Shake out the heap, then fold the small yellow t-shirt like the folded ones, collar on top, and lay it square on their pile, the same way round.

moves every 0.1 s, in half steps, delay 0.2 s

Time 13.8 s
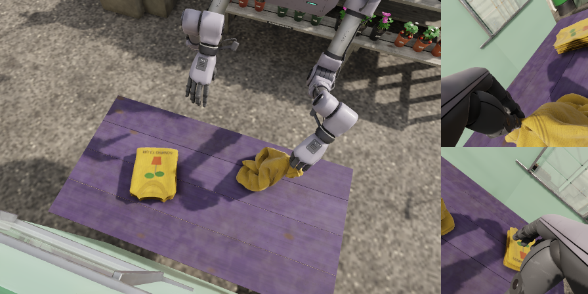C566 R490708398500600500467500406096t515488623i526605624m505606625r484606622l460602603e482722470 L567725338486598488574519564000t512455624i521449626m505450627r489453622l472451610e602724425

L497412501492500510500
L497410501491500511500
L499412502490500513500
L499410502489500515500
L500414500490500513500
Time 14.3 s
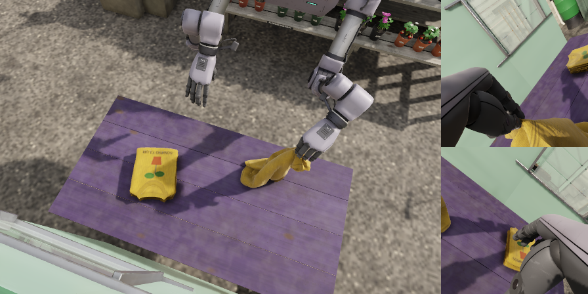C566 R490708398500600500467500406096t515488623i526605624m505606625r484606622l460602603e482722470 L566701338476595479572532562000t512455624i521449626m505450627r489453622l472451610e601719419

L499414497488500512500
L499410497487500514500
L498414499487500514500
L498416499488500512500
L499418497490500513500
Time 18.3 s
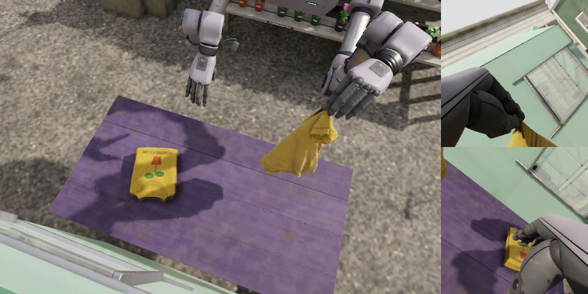C566 R490708398500600500467500406096t515488623i526605624m505606625r484606622l460602603e482722470 L564635335447571454554570546000t512455624i521449626m505450627r489453622l472451610e602694395

hold
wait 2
R503500499499500497500
R506502500498500495500
R511504500498502490500
R517506501497502486500
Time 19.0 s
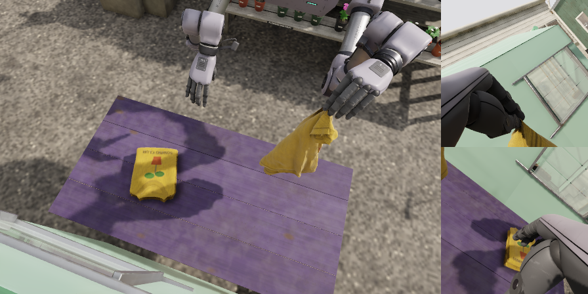C566 R490708398501600500467500406096t515488623i526605624m505606625r484606622l460602603e482722470 L564635335447571454554570546000t512455624i521449626m505450627r489453622l472451610e602694395

R524506499497502481500
R530508502495502476500
R536508502495504470500
R539506506496506464500
R543502507498506458500
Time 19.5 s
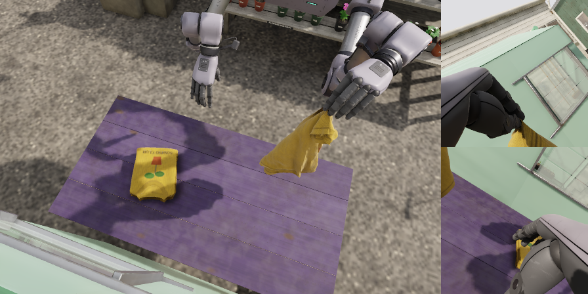C566 R496709398514599497466502406096t515488623i526605624m505606625r484606622l460602603e481723473 L564635335447571454554570546000t512455624i521449626m505450627r489453622l472451610e602694395

R547500511500508452500
R553498514504510445500
R555490519507512438500
R552482522511512433500
R550474525518514427500
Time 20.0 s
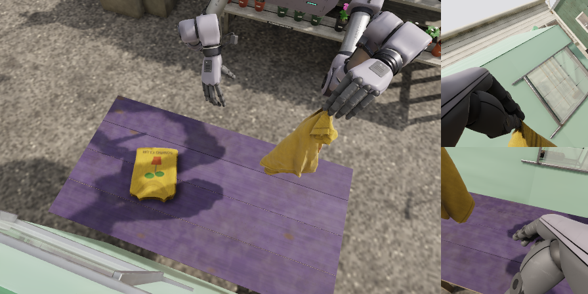C566 R509709401552585493463515408096t515488623i526605624m505606625r484606622l460602603e480724479 L564635335447571454554570546000t512455624i521449626m505450627r489453622l472451610e602694395

R546466530524516421500
R537458531530518417500
R528450531538520410500
R514444528545518408500
R500436526554518403500
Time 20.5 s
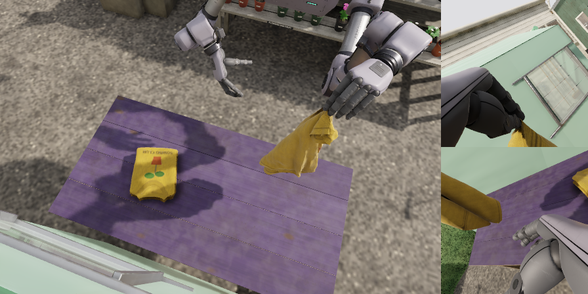C566 R524700408593536493474553420096t515488623i526605624m505606625r484606622l460602603e478726489 L564635335447571454554570546000t512455624i521449626m505450627r489453622l472451610e602694395

R483434521563516401500
R465434516569512399500
R449434509576508391500
R433438500580504388500
R418444494581500384500
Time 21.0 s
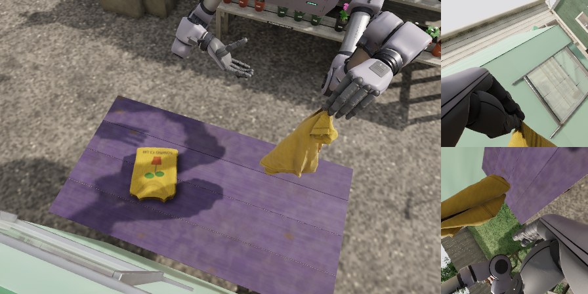C566 R520678413583453472536586464096t515488623i526605624m505606625r484606622l460602603e475725503 L564635335447571454554570546000t512455624i521449626m505450627r489453622l472451610e602694395

R408454487579494384500
R397464483579488379500
R390478478574482377500
R385492475569478373500
R388506472562476374500
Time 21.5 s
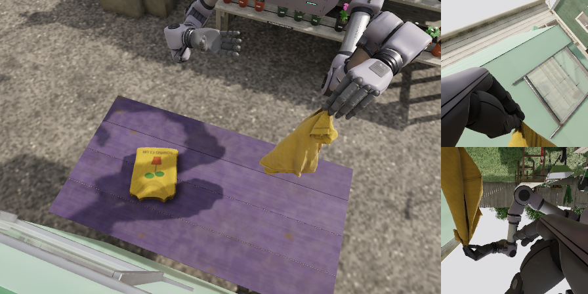C566 R498666409526433431596527509096t515488623i526605624m505606625r484606622l460602603e475725511 L564635335447571454554570546000t512455624i521449626m505450627r489453622l472451610e602694395

R391522469555474374500
R401536467547474379500
R411552465541476383500
R426564460538478390500
R442576456537480396500
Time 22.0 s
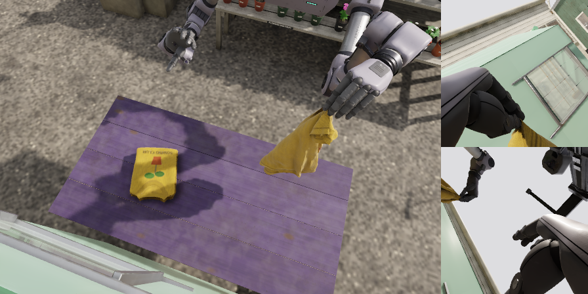C566 R467670401491476403557419515096t515488623i526605624m505606625r484606622l460602603e478726515 L564635335447571454554570546000t512455624i521449626m505450627r489453622l472451610e602694395

R460584451536480404500
R482588449536478415500e524514480
R499592445538476420500e519512475
R516592446537472427500
R527588451536470435500
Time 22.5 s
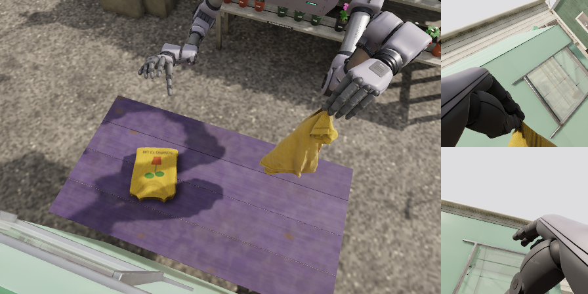C566 R454691390508513401470406486096t515488623i526605624m505606625r484606622l460602603e484730513 L564636335447571454554570546000t512455624i521449626m505450627r489453622l472451610e602694395

R536580461537468442500
R541570470535466448500
R543558479533468453500
R545548486530468459500
R542536492526470463500
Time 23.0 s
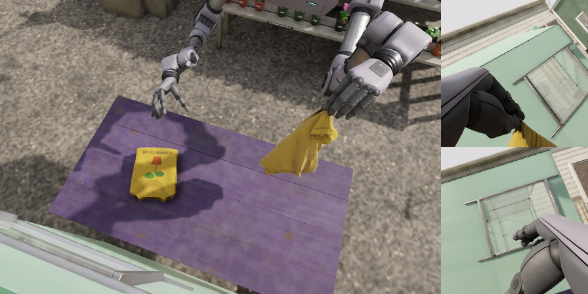C566 R464716379551527418434452443096t515488623i526605624m505606625r484606622l460602603e484730506 L564635335447571454554570546000t512455624i521449626m505450627r489453622l472451610e602694395

R538528497522472468500
R536522502521474472500
R531514504518476477500
R526510505515480480500
R520506504511484485500
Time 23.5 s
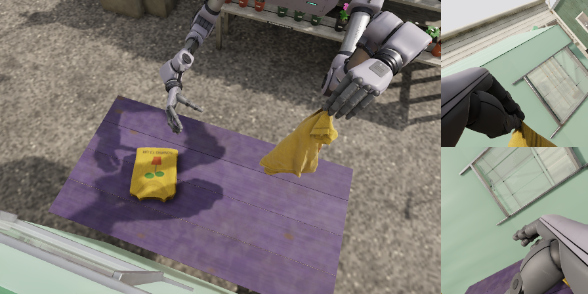C566 R475724378575523438440484421096t515488623i526605624m505606625r484606622l460602603e482729503 L564635335447571454554570546000t512455624i521449626m505450627r489453622l472451610e602694395

R516504504507488488500
R511502505505492493500
R506502502503496497500
R502500501
hold
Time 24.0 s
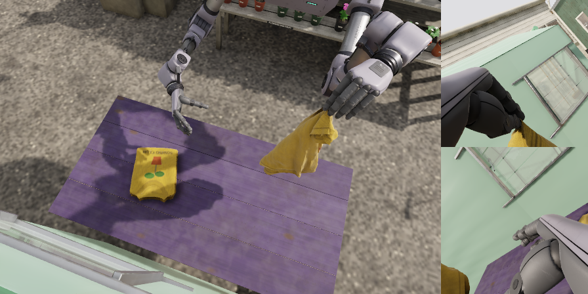C566 R481725380585517451450499413096t515488623i526605624m505606625r484606622l460602603e480728502 L564635335447571454554570546000t512455624i521449626m505450627r489453622l472451610e602694395

hold
hold
B500506500
B500519500
B500536500
B500548501
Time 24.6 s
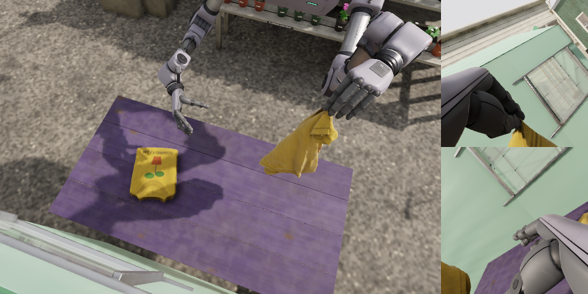C566 R482725380586518452451500413096t515488623i526605624m505606625r484606622l460602603e481728501 L565636335447571454554570546000t512455624i521449626m505450627r489453622l472451610e603694395

B500552501
B500548500
B500535500
B500519500
hold
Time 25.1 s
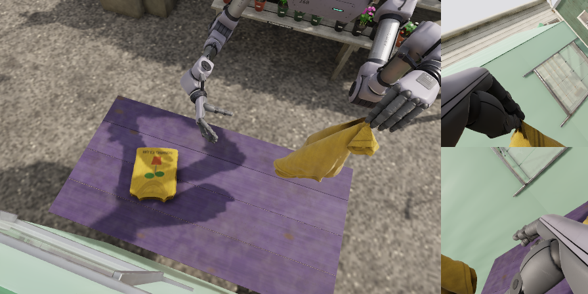C566 R505725371586517452451500413096t515488623i526605624m505606625r484606622l460602603e502728494 L588635327447571454554570546000t512455624i521449626m505450627r489453622l472451610e624694388

hold
hold
hold
hold
hold
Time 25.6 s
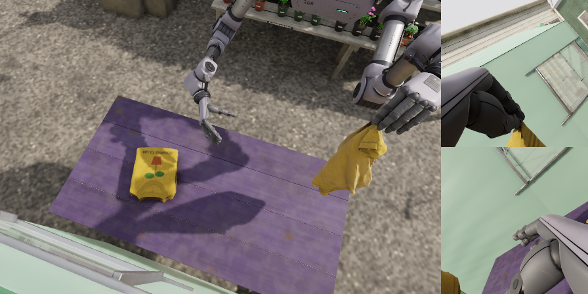C566 R507725371586517452451500413096t515488623i526605624m505606625r484606622l460602603e506728492 L590635326447571454554570546000t512455624i521449626m505450627r489453622l472451610e629694386

hold
hold
L496500498504498502500
L494502500507496505500
L489504500510494507500
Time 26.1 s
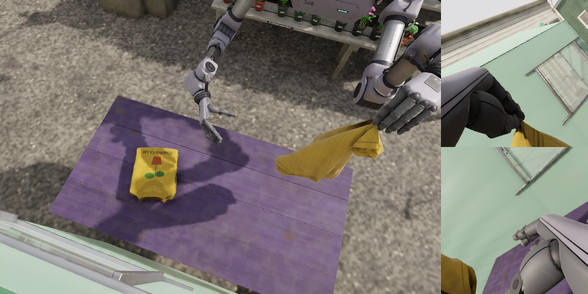C566 R507725371586517452451500413096t515488623i526605624m505606625r484606622l460602603e506728492 L590636326447571454553570547000t512455624i521449626m505450627r489453622l472451610e628694386

L489504500512494507500
L488504497512494507500
L488504497512494507500
L488504497514492508500
L486504498516492509500
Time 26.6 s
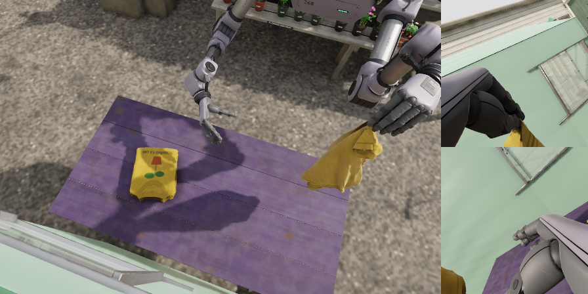C566 R507725371586517452451500413096t515488623i526605624m505606625r484606622l460602603e506728492 L588637326445572458547568556000t512455624i521449626m505450627r489453622l472451610e624694387

L484506497516492509500
L484506497516492509500
L486506498518490510500
L484506497518490510500
L484506497518490510500
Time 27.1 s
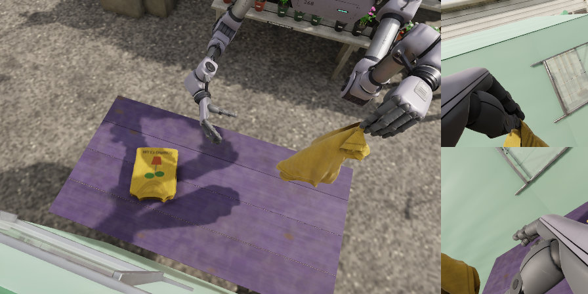C566 R507725371586517452451500413096t515488623i526605624m505606625r484606622l460602603e506728492 L584638326442573465537563568000t512455623i521449626m505450627r489453622l472451610e618693390

L484506497518492510500
L484506497519492510500
L482506497519490510500
L482506497519490512500
L482508497517490511500
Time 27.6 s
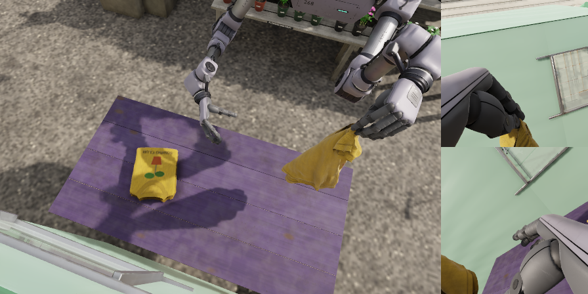C566 R507725371586517452451500413096t515488623i526605624m505606625r484606622l460602603e506728492 L579640325438573472526553581000t512454623i521449626m505450627r489453622l472451610e612691392

L484508497518490510500
L484506497519490510500
L484506497519490510500
L484506497518490510500
L484508497518490510500
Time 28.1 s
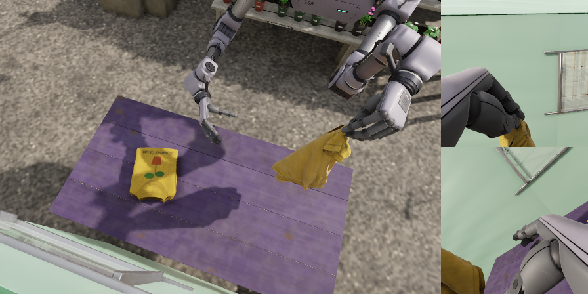C566 R507725371586517452451500413096t515488623i526605624m505606625r484606622l460602603e506728492 L574642325432571479512538592000t512454623i521449626m505450627r489453622l472451610e607689395

L484506497518492510500
L486506498516492509500
L486506498514492508500
L487506499514492508500
L487504499514492508500
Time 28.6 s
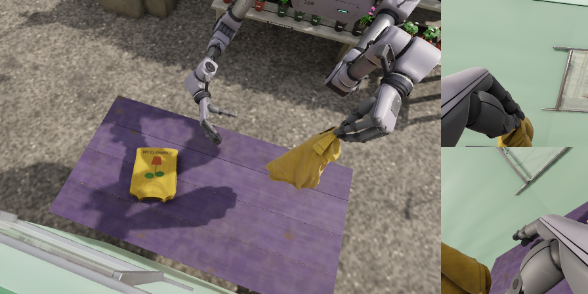C566 R507725371586517452451500413096t515488623i526605624m505606625r484606622l460602603e506728492 L570643324428568484503526597000t511454623i521449626m505450627r489453622l472451610e604688396

L488504497512494507500
L490504498510494507500
L492504499510494507500
L492504499510496507500
hold
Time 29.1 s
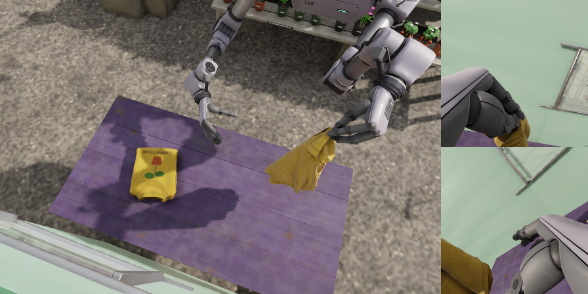C566 R507725371586517452451500413096t515488623i526605624m505606625r484606622l460602603e506728492 L567644324425564487495515599000t511454623i521449626m505450627r489453622l472451610e602687397

hold
hold
hold
hold
hold
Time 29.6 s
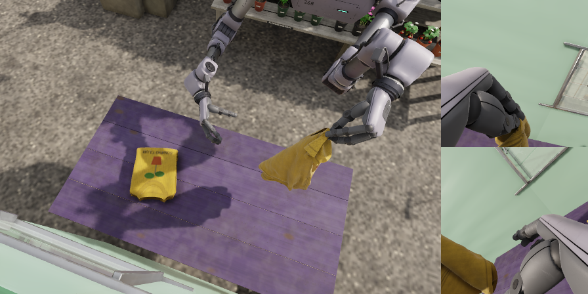C566 R507725371586517452451500413096t515488623i526605624m505606625r484606622l460602603e506728492 L566645324423563488494511599000t511454623i521449626m505450627r489453622l472451610e601687398

hold
hold
hold
hold
hold
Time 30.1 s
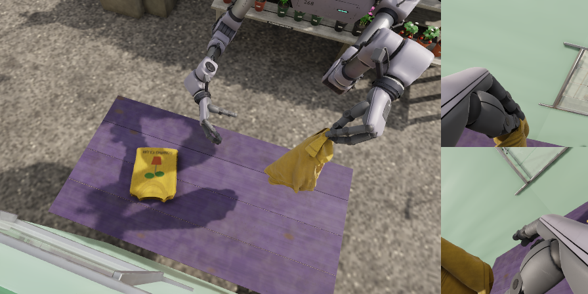C566 R507725371586517452451500413096t515488623i526605624m505606625r484606622l460602603e506728492 L566645324423563488494511599000t511454623i521449626m505450627r489453622l472451610e601687398

hold
hold
hold
hold
hold
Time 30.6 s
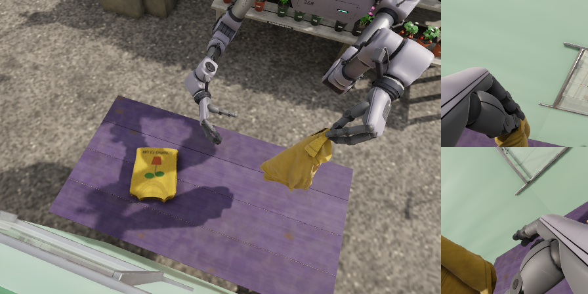C566 R507725371586517452451500413096t515488623i526605624m505606625r484606622l460602603e506728492 L566645324423563488494511599000t511454623i521449626m505450627r489453622l472451610e601687398

hold
hold
hold
hold
hold
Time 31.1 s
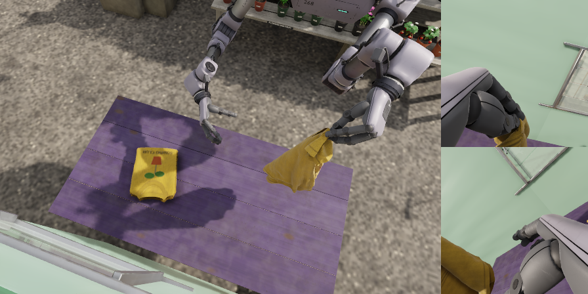C566 R507725371586517452451500413096t515488623i526605624m505606625r484606622l460602603e506728492 L566645324423563488494511599000t511454623i521449626m505450627r489453622l472451610e601687398

hold
hold
hold
hold
hold
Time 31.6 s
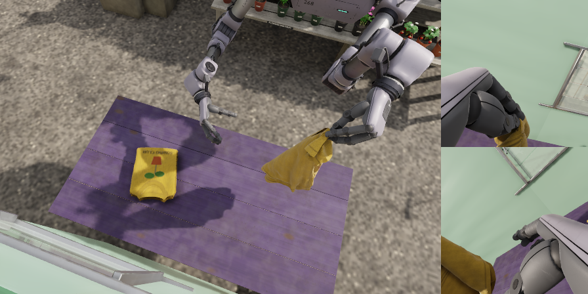C566 R507725371586517452451500413096t515488623i526605624m505606625r484606622l460602603e506728492 L566645324423563488494511599000t511454623i521449626m505450627r489453622l472451610e601687398

hold
hold
hold
hold
hold
hold
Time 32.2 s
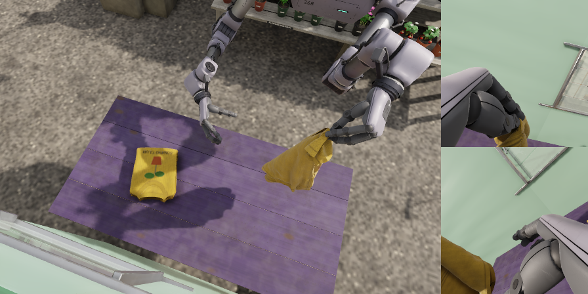C566 R507725371586517452451500413096t515488623i526605624m505606625r484606622l460602603e506728492 L566645324423563488494511599000t511454623i521449626m505450627r489453622l472451610e601687398

hold
hold
R495500502502498505500 L488504502503504503500
R489500506502494510500 L478510501504508506500
R484498508503492514500 L470514500505512509500
R483498510504490517500 L467516501504514510500
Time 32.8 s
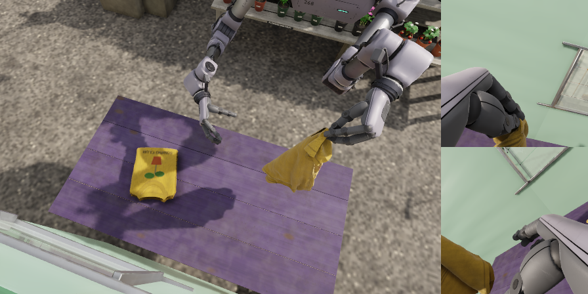C566 R507725371586520453452500412096t515488623i526605624m505606625r484606622l460602603e506728492 L565645324422562490496510599000t511454623i521449626m505450627r489453622l472451610e601687398

R483498510504490517500 L465516500506516511500
R480498511506490518500 L462518502508516512500
R477498512505488519500 L458520502507516514500
R477498512506488522500 L454522500507518514500
R477500514505488524500 L452522500506520516500
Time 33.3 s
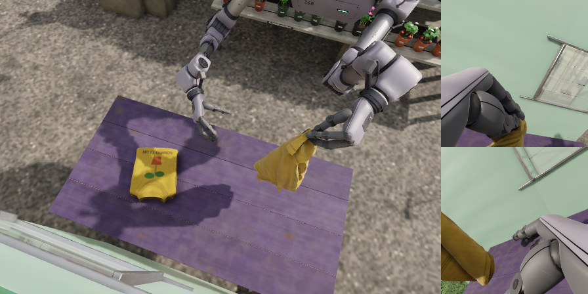C566 R501726375586536463462496408096t515488623i526605624m505606625r484606622l460602603e498723492 L554650325416554506510504599000t511454623i521449626m505450627r489453622l472451610e603690398

R477500514505486524500 L452522500508520516500
R475498513505486524500 L449524502508520516500
R475498513507486525500 L447524502508522516500
R475498513507486525500 L449526502508522516500
R477500514507486525500 L450526501508520516500
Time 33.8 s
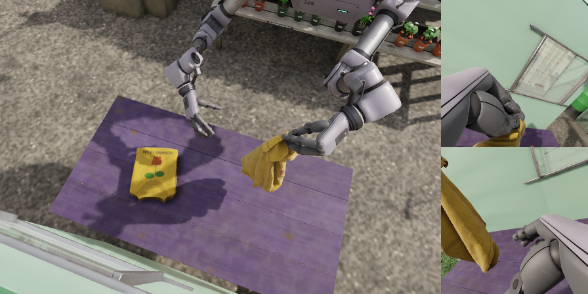C566 R495726379579556475474494404096t515488623i526605624m505606625r484606622l460602603e492718490 L540656326412540526528500596000t511454623i521449626m505449628r489453622l472451610e604691398

R477500514505486524500 L448524500508520516500
R477500514505486524500 L447522502508520516500
R477498512506486522500 L450522501507520514500
R479498513506486522500 L452522501507518514500
R482500512506488522500 L456520501507518514500
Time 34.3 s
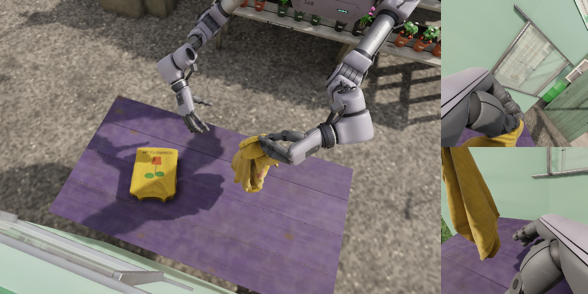C566 R489727383569571487486495401096t515488623i526605624m505606625r484606622l460602603e489715487 L528661328414526543544498590000t511453623i521449626m505449628r489453622l472451610e605690396

R482500512505488519500 L456520501507518514500
R483500510504490517500 L461518501506514511500
R483500510504490517500 L462518502504514510500
R487500510505492515500 L467514501505512509500
R491500507503494512500 L475510498503510508500
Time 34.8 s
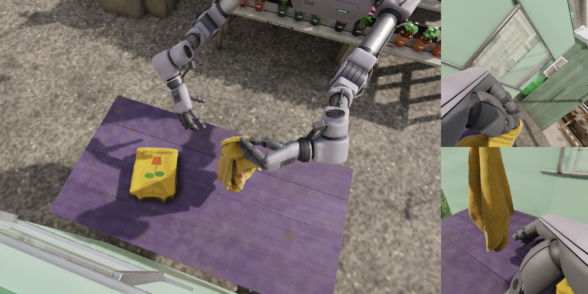C566 R483727386555584498498498400096t515488623i526605624m505606625r484606622l460602603e487713483 L516666329420513559559499580000t511453623i521450626m505449628r489453622l472451610e605681391

R494500504 L486506498
R497500501501498503500
hold
hold
hold
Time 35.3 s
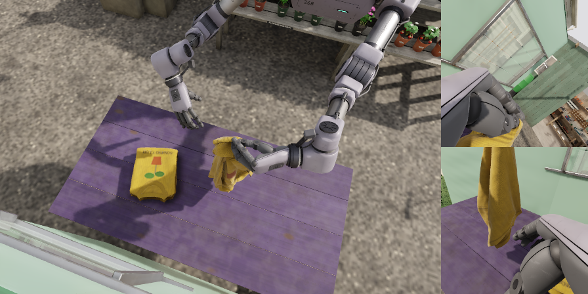C566 R482727388550587501501500400096t515488623i526605624m505606625r484606622l460602603e487712482 L512668329423509563563500578000t511453623i521450626m505449628r489453622l472451610e605673389

hold
hold
hold
hold
hold
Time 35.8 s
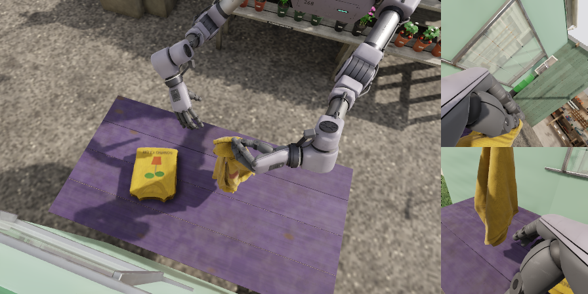C566 R482727388550587501501500400096t515488623i526605624m505606625r484606622l460602603e487712482 L512668329423509563563500578000t511453623i521450626m505449628r489453622l472451610e605674389

hold
hold
hold
hold
hold
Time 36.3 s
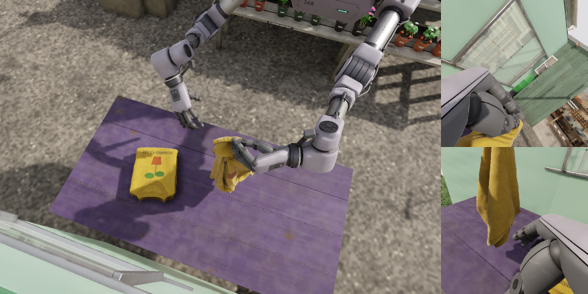C566 R482727388550587501501500400096t515488623i526605624m505606625r484606622l460602603e487712482 L512668329423509563563500578000t511453623i521450626m505449628r489453622l472451610e605674389

hold
hold
hold
hold
hold
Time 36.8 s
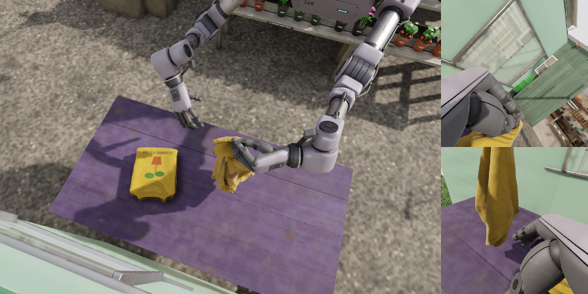C566 R482727388550587501501500400096t515488623i526605624m505606625r484606622l460602603e487712482 L512668329423509563563500578000t511453623i521450626m505449628r489453622l472451610e605674389

hold
hold
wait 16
L502500501 B500499500
L503500499 B500498500
L504500500 B500497500
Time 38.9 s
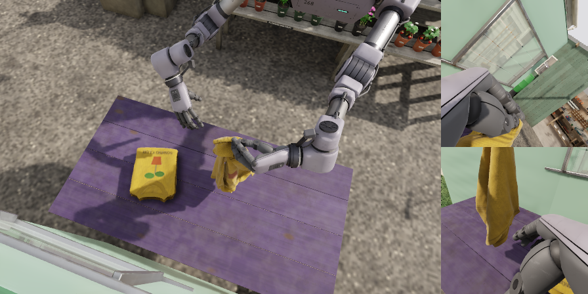C566 R482727388550587501501500400096t515488623i526605624m505606625r484606622l460602603e487712482 L512668329423509563563500578000t511453623i521450626m505449628r489453622l472451610e605674389

L507500499 B500497500
L510500498 B500496500
L510500496 B500494500
L513500495 B500493500
L513500495 B500492500
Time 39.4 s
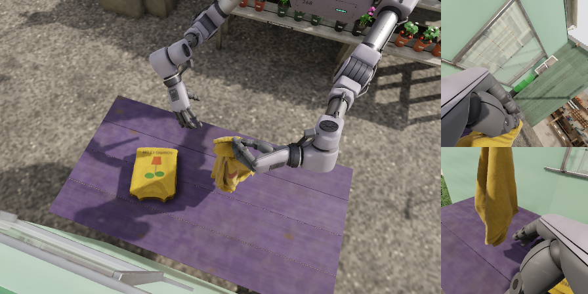C566 R480727388550586501501500400096t515488623i526605624m505606625r484606622l460602603e485712483 L513668329423509563563500578000t511453623i521450626m505449628r489453622l472451610e604675389

L518500494 B500491500
L518500493 B500490500
L520500493 B500490500
L523498492 B500489500
L523500492 B500488500
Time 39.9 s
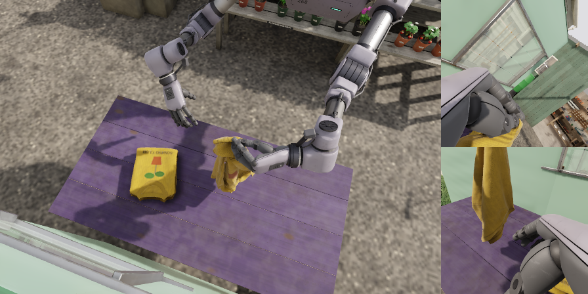C566 R475727390550587501501500400096t515488623i526605624m505606625r484606622l460602603e480712484 L513668329423509563563500578000t511453623i521450626m505449628r489453622l472451610e602677390

L523500492 B500487500
L525500491 B500486500
L531500489 B500485500
L528500490 B500485500
L530498491 B500485500
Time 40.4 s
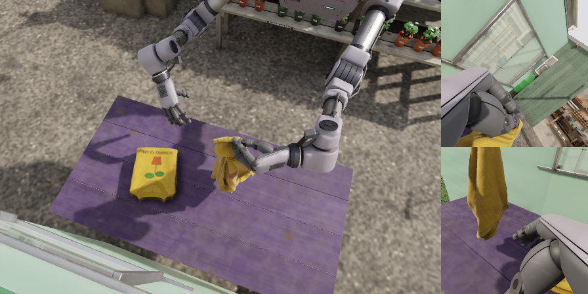C566 R468727392550587501501500400096t515488623i526605624m505606625r484606622l460602603e474712487 L513668329423509563563500578000t511453623i521450626m505449628r489453622l472451610e599680391

L531500489 B500484500
L533502490 B500483500
L533500490 B500483500
L531500489 B500483500
L533500488 B500483500
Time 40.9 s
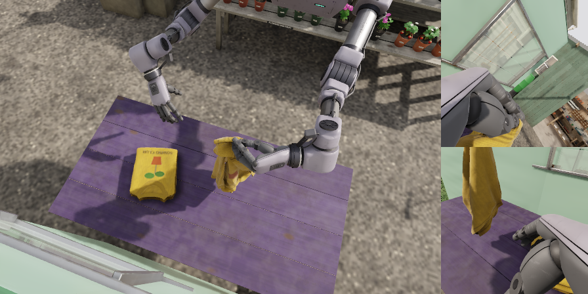C566 R461727395550587501501500400096t515488623i526605624m505606625r484606622l460602603e467712489 L513668329423509563563500578000t511453623i521450626m505449628r489453622l472451610e597682392

L536500487 B500483500
L535498489 B500482499
L533498488 B500482499
L533500490 B500482500
L533500488 B500482500
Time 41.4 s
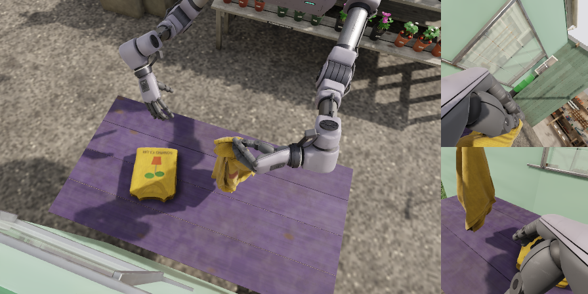C566 R452727398550587501501500400096t515488623i526605624m505606625r484606622l460602603e457712493 L513668329423509563563500578000t511453623i521450626m505449628r489453622l472451610e592683393

L533500488 B500483500
L533500488 B500483500
L533500488 B500483500
L533500488 B500483500
L533498488 B500483500
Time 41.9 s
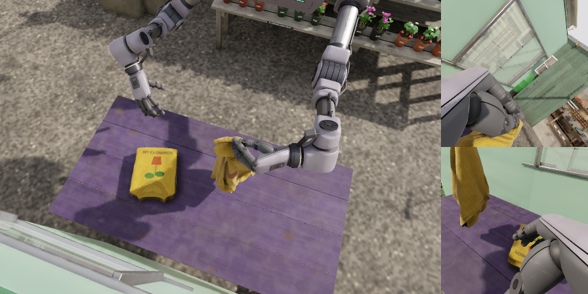C566 R444727401550587501501500400096t515488623i526605624m505606625r484606622l460602603e450712495 L513668329423509563563500578000t511453623i521450626m505449628r489453622l472451610e590683394

L530500491 B500484500
L528500490 B500485500
L528500490 B500485500
L528498490 B500486500
L525500491 B500487500
